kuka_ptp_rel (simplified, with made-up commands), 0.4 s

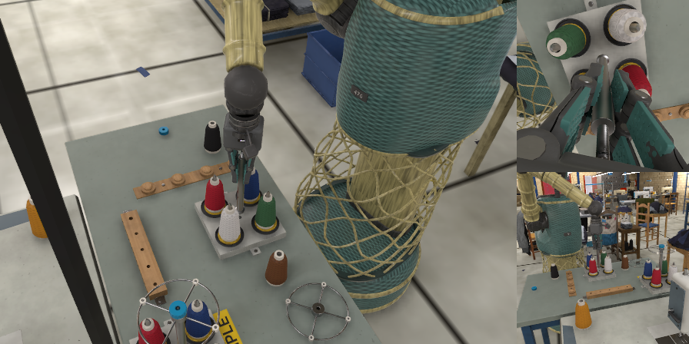R joints 141 7 41 106 -38 -53 10, 654 55 190, 0 -1 -100, 73 -69 0, 12. Torso joints 532. Base. Camera 1147 662 980, -47 -52 -71, -78 62 6

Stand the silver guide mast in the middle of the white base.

PTP_REL {A1 -1.48, A2 -0.35, A3 -0.36, A4 0.40, A5 -1.45, A6 1.56, A7 1.04}
GRIP(0.2)
